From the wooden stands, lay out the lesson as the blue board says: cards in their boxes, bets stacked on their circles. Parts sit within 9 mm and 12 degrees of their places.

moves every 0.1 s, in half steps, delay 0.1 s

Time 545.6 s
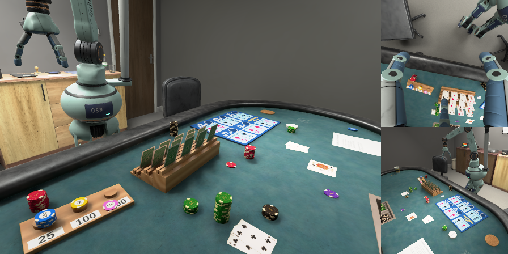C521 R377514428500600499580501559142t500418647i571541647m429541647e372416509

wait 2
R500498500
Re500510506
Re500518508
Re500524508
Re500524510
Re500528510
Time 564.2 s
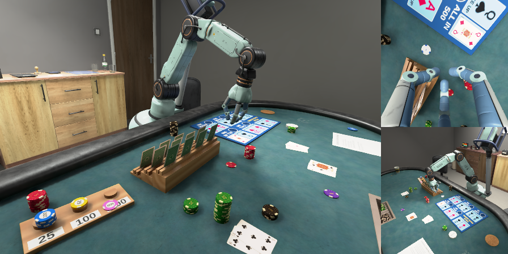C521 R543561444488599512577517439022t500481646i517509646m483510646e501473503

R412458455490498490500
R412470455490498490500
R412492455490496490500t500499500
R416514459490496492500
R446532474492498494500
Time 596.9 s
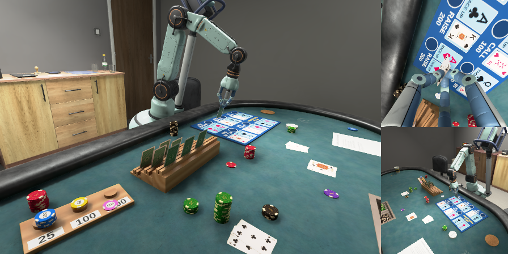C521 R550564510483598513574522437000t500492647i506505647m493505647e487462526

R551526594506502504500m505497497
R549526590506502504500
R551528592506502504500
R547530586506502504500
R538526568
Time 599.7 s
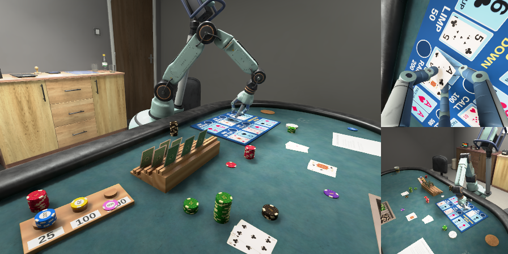C521 R575585534472593525569537438030t500477647i520512646m480512647e522478524

R510522492
R510512492
R514504488
R516498484
R518496484
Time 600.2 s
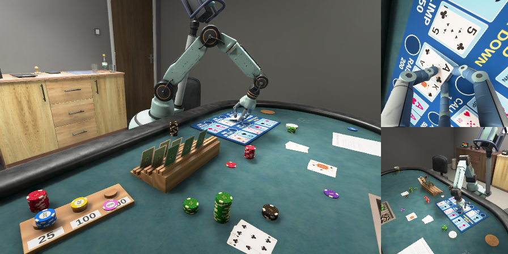C521 R578589531472593525569537438030t500477647i520512646m480512647e525480523

hold
hold
R500500500
hold
R498498496t500503500i497498500m503498500
R490488482500500498500t500504499i497498499m504497499
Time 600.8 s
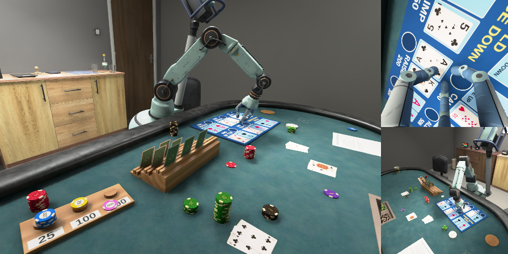C521 R581589529472593524569537438030t500477647i520512646m480512647e526481522

R480478464498500496500t500502500i497498500m502498500
R466472438496498496500t500503499i497498499m504498499
R457468418496498494500t500500501i500500501m500500501
R451464410496498494500t500499500
R451466410494498494500t500499500m499501500
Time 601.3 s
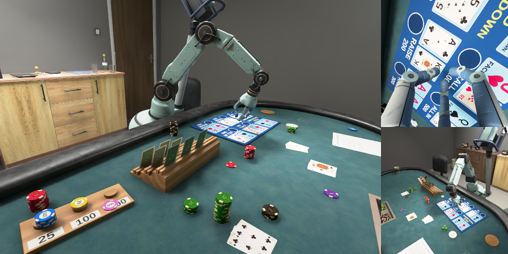C521 R572582514477595522572532438022t500481647i517510646m484509647e515474518

R451468408494498494500
R451470408494498494500
R451470406494498496500
R451470406494498496500
R451470408494498494500
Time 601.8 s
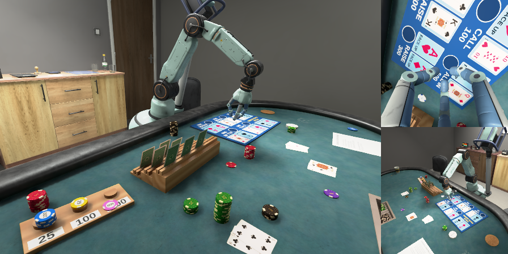C521 R558573488482597517574525438024t500480646i518510647m483510646e503469515

R451470408492498494500
R451470406492498494500
R451474406494496494500
R451474404494496494500
R453474406494498494500
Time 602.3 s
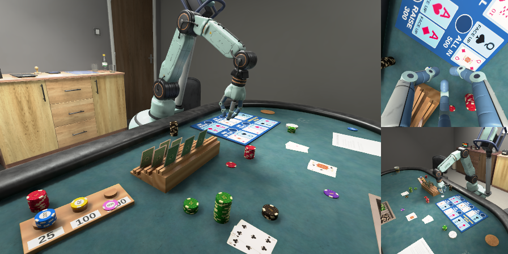C521 R545565462488599512577517439024t500480646i518510647m483510646e497468512

R451474406494498494500
R451476406492498496500
R451476404492498496500
R451478406494498494500
R449480404494498494500
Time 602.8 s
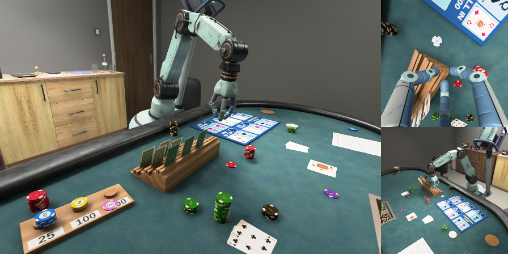C521 R532559439493599507579510439024t500480646i518510647m483510646e496469506

R451482406492498494500
R451486404492498494500
R451492408494498494500
R463502428496498496500
R476510454496500498500
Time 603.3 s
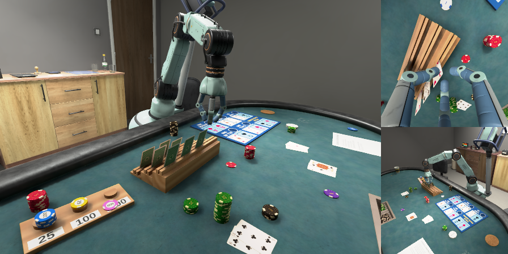C521 R517555411499600502580502441024t500480646i518510647m483510646e493476491

R488508478
hold
R500500500498500500500
hold
hold
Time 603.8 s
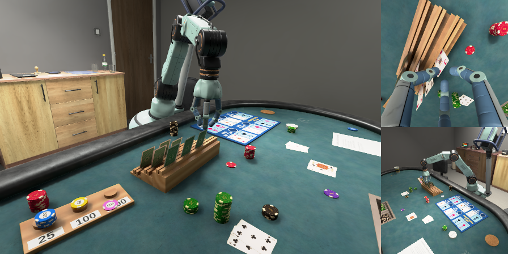C521 R515556406500600500581500441024t500480646i518510647m483510646e493477489

R500508502
R500518504t500504500i495497499m504498500
R500526504
R500530502t500504500i495497500m504497500
R496524502t500504500i496498500m504497500
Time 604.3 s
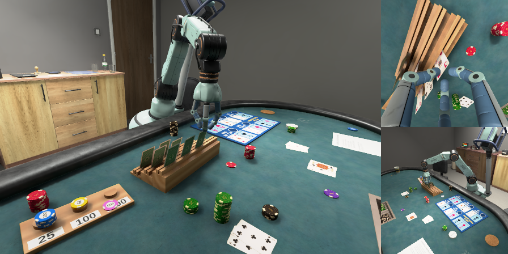C521 R515560407500600500581500441017t500484646i514508646m486509646e493478489

R494512504t500504500i496498500m504497500
R490504508t500504500i496497500m504498500
R488500510t500504500i496497500m504498500
R488498510t500504500i496497500m504498500
R488494508t500504500i495498500m504497500
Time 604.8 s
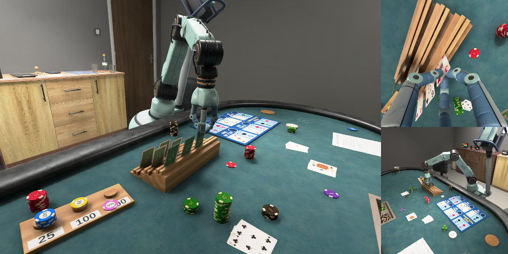C521 R512563409500600500580500441004t500489646i509505647m491505647e492476490

R494480504t500499500i495498500m505497500
R502464506t500502499i497498498m503498498
R520456524502500502500t500503498i497498497m503498497
R540460548502500504500t500505498i495498497m504498497
R556474568504502504500
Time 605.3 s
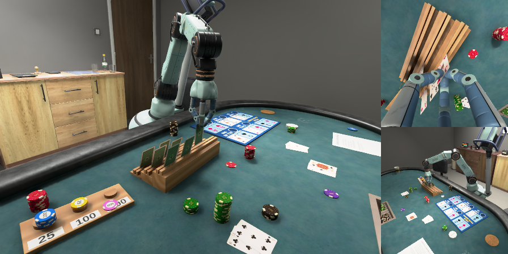C521 R513556412500600501580501441001t500490647i507504647m493504647e492474494

R563486578504502504500
R563496578506502506500i496497498
R565500580506502506500
R565504580506502504500
R565506580504502504500
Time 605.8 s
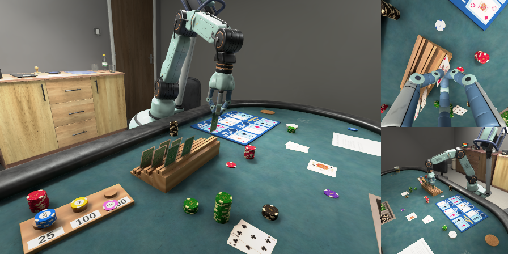C521 R532552434494600504579507439000t500491646i506504647m493504647e495469507

R565508580504502504500
R565510580506502504500
R563512578506502504500
R565512578506502504500
R565514578506502504500
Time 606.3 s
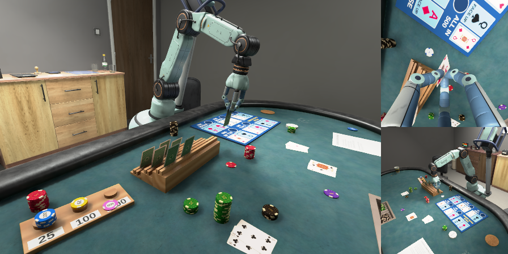C521 R548555454490599508578512438000t500491646i506504647m493504647e498468512

R563514578504502504500
R563516578504502504500
R563516576506502504500
R565518576506502504500
R565518578506502504500
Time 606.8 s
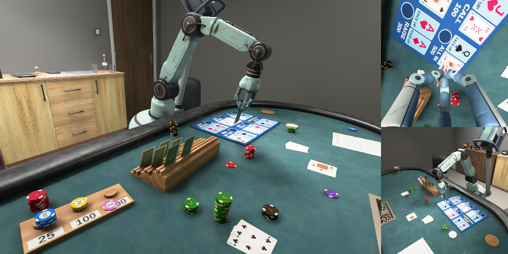C521 R568559478485598512576519437000t500491646i506504647m493504647e507471514

R563520580504502504500
R563522578504502504500
R563522576504502504500
R563526578506502504500
R563530576506502504500
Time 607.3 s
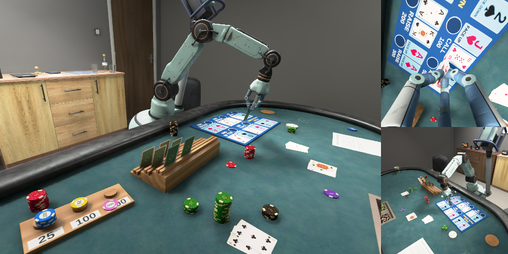C521 R584564498481597515574524437000t500491646i506504647m493504647e517476516

R557532570504502502500
R542530552504502502500
R526524532
R514516514
hold
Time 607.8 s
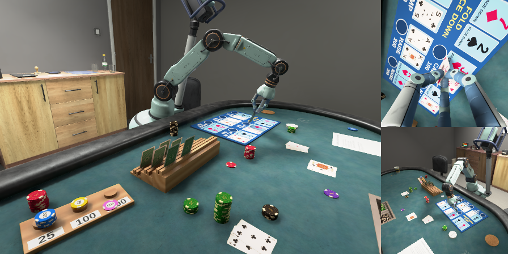C521 R597573514478596519572529437000t500491646i506504647m493504647e530485519

hold
hold
hold
R502506498500500502500
R504510496t500503499i497498498m503498498
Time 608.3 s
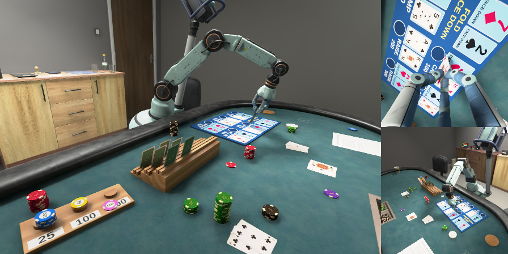C521 R597573514478596519572529437000t500491646i506504647m493504647e530486519

R504510496t500501500i499499500m501499500
R500508498500502500500t500499500i501501500m499501500
Rt500497500i503502500m497502500
R502504498t500495500i505503500m495503500
R508508494504500502500t500486500i513507500m488507500
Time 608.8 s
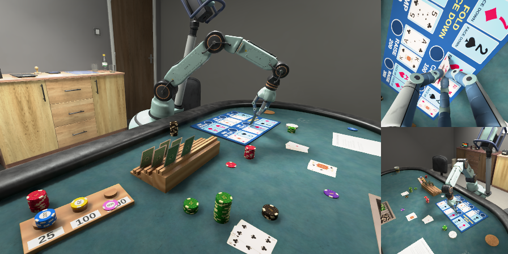C521 R598575514478596519571529436006t500488647i509505647m491506647e531487518

R514514488506500506500t500489500
R518518484506500508500m492504500
R522524482506500506500
R522530480504500504500
R522532480504500504500
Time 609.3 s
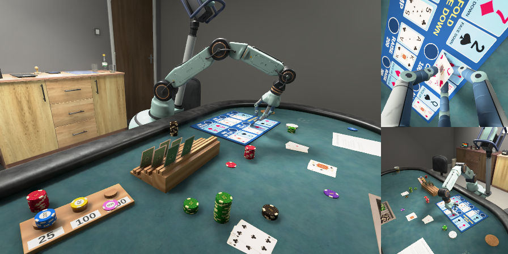C521 R602580510473593524569536438030t500477647i520512647m480511647e537495516

R520534482
R518536484
R512530490
R508520492
R510510490
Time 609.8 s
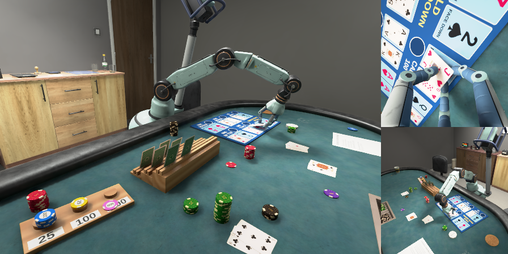C521 R607589506472592525569538438030t500477647i520512647m480511647e544506513

R514504488
R518500486
R518498486
R510496490
hold
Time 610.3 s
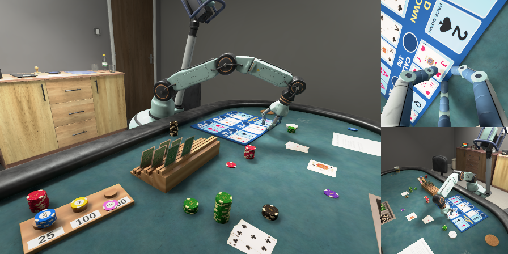C521 R611589502472592525569538438030t500477647i520512647m480511647e547512511

hold
hold
R484492488498498498500t500501499i498499499m501499499
R466482474t500504499i495497498m504498498
R444476458498500496500t500503500i497498500m502499500
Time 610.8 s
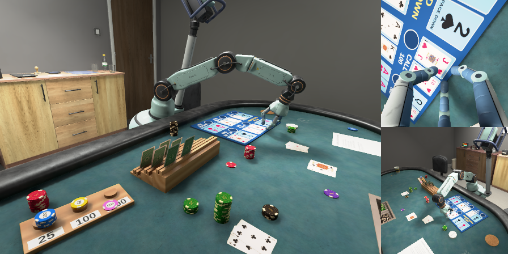C521 R607587500472593524570537438027t500478646i519511646m481511646e544507510

R426474443496500494500t500502499i497498498m503498499
R416472439494498494500t500501499i498498499m503499499
R416472439494498496500t500500501i501500500m500500501
R418474439496498496500t500500501
R414476435496498494500
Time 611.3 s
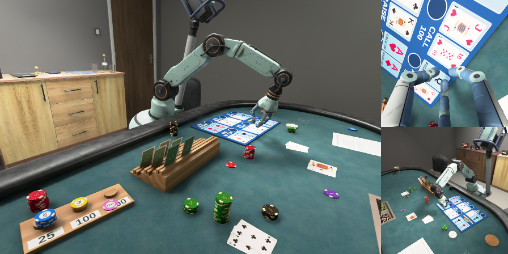C521 R585580483477595520572530438023t500480647i517509646m483510646e527488507

R414476437496498494500
R416478437494498496500
R416478435494498496500
R416478437496498496500
R416478437496498496500
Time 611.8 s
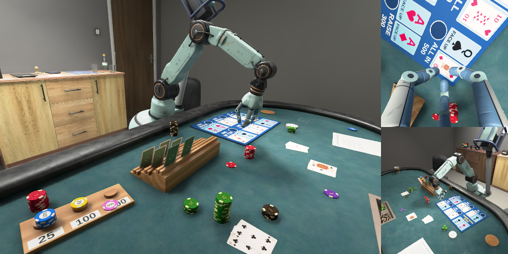C521 R562574466483597516575524438024t500480647i517510646m483510647e511476506

R416480437494498496500
R416480437494498496500
R414480437494498496500
R416482437494498494500
R416484437494498494500
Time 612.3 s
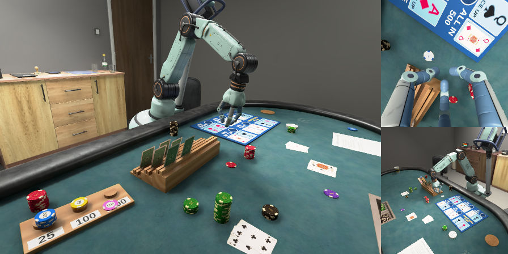C521 R538568448488599511577516438024t500480647i517510646m483510647e499471506

R416484437494498496500
R414484435494498496500
R416486437496498496500
R416486437496498496500
R414488435494498496500
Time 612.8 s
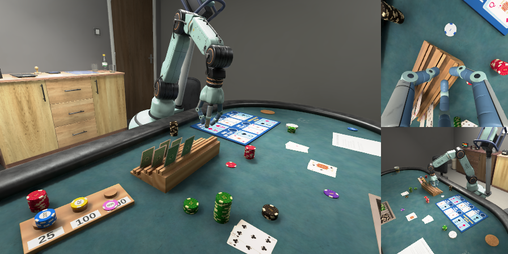C521 R515564431493600507579510439024t500480647i517510646m483510647e492469503

R414490433494498496500
R414494435494498496500
R414496435494498496500
R416502437494498496500
R420510439494498496500
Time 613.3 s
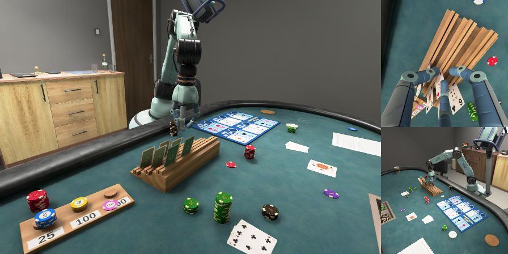C521 R491563413498600502580503441024t500480647i517510646m483510647e486472494

R442520454494498496500
R462524472
R484514488
hold
R500500502
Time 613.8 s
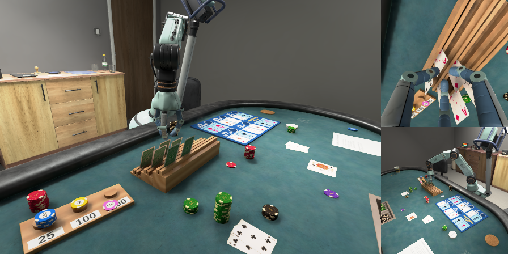C521 R482566406500600500581500441024t500480647i517510646m483510647e483475489

hold
hold
hold
R498512502500502498500
R496522504t500505500i496498501m505497500
R496530502
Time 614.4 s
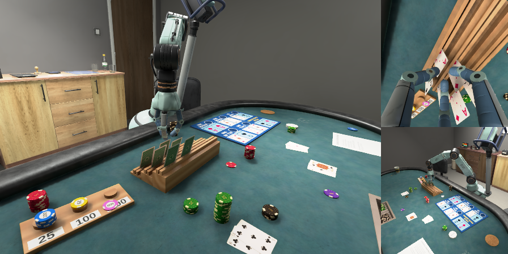C521 R482568407501600500580500441024t500480647i517510646m483510647e483475489

R498532500t500505500i496498500m505497499
R498524502t500505500i495497499m505497499
R496512504t500505500i495497500m505497500
R490502508t500505500
R488500510t500505500i496498500m504497500
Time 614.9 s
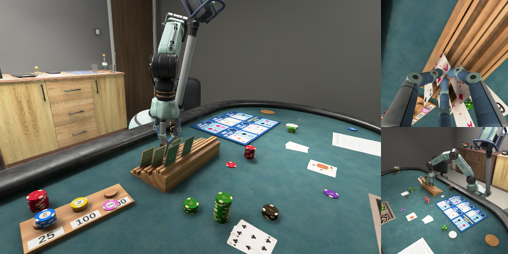C521 R481574408501600500580499441007t500489647i511506647m490506647e483476488

R488498510t500505500i495497500m505497500
R488494508t500500499i495497500m503498500
R492480504t500503498i497498497m504498497
R500464506i497498497m503497497
R516454526502500502500t500506498i496498497m504497497
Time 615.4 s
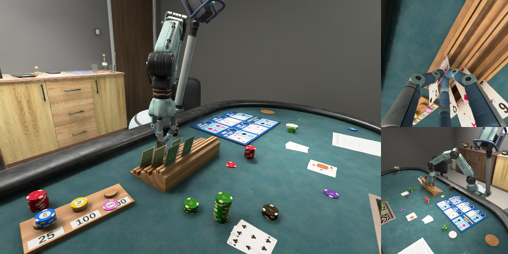C521 R478571410501600500580499441001t500491647i507504647m493504647e482473491

R532450550504502504500t500505499m504497498
R544458570506502506500t500504499
R549468580506502506500
R551476586506502506500
R553480588506502504500
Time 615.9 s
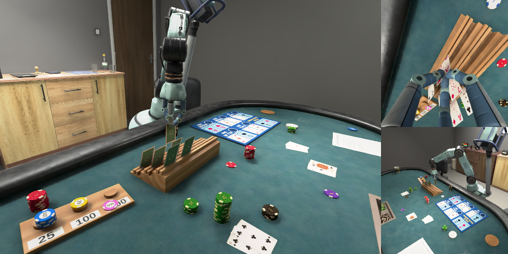C521 R488560426496600503579505439000t500492647i507505647m493505647e486466508

R553484586506502504500
R553488586506502504500
R553492586506502506500
R555494588506502506500
R553496586506502504500
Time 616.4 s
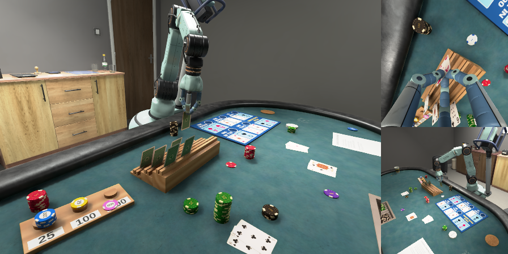C521 R503556450491599507578511438000t500492647i507505647m493505647e485461525

R553500586506502504500
R555502586506504504500
R555504586506504504500
R555508588506502504500
R553512588506502504500
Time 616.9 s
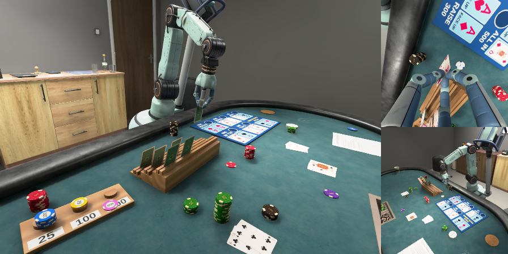C521 R517556472487599511576517437000t500492647i507505647m493505647e481460532

R553516584506502504500
R553518584506502506500
R553524582506502506500
R553532582508502504500
R549542576508504504500
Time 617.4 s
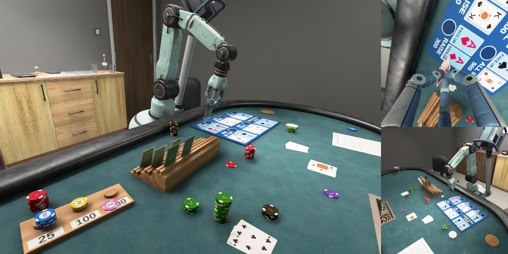C521 R533562498481597515573524437000t500492647i507505647m493505647e480460529

R546550570506504504500
R534548550504502502500
R520538528
R510520512502500500500
hold
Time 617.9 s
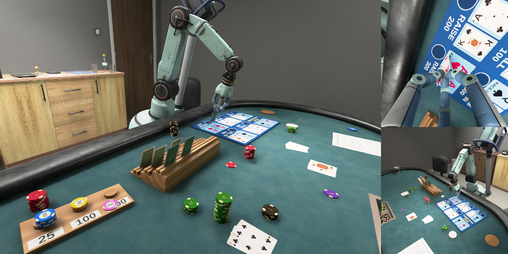C521 R541573511478596519571529436000t500492647i507505647m493505647e489462525

R500502500
hold
R500500500
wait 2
R502502502
R502504502502500500500i497498499m503498499
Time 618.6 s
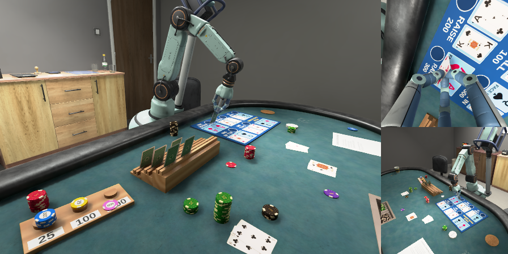C521 R541573512478596519571529436000t500492647i507505647m493505647e489462525

R502506502t500501500i499499500m501499500
R500506500t500499500i501500500m499500500
R500504500t500497500i503501500m497501500
R502502498t500495499i505503499m495502499
R508508492502500502500t500484499i513507499m486507499
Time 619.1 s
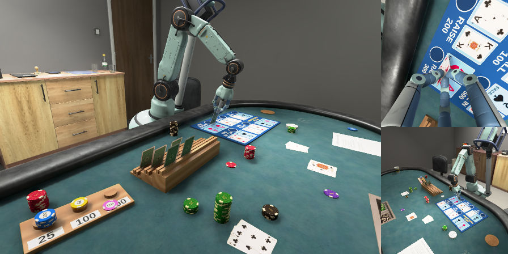C521 R542575512478596520571529437004t500490647i509506647m492506647e490462525

R516516486504500506500t500487500i511506500m489506500
R522522482506500508500t500492500i508504500
R524526480506500506500
R522530480506500504500i501500500
R522532480504500504500
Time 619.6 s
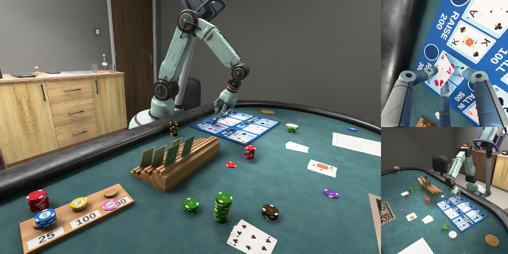C521 R547580508474593524570536438030t500477647i520512646m481511647e502467519

R520534482
R516534486
R512528490
R510520492
R512512490
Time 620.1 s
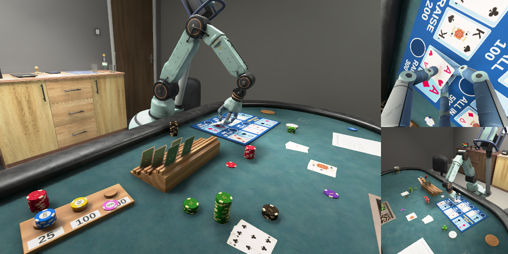C521 R551588504472593526569538439030t500477647i520512646m480512647e510472515

R514504488
R516498486
R516496484
R510496490
hold
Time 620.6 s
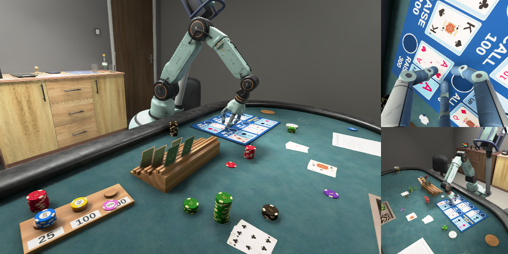C521 R555589500472593525569538439030t500477647i520512646m480512647e512474513

hold
hold
R492488488498500498500t500503499i498499499m503498499
R482474472t500504499i497498499m504497498
R466464450496498496500t500502499i498499499m503498499
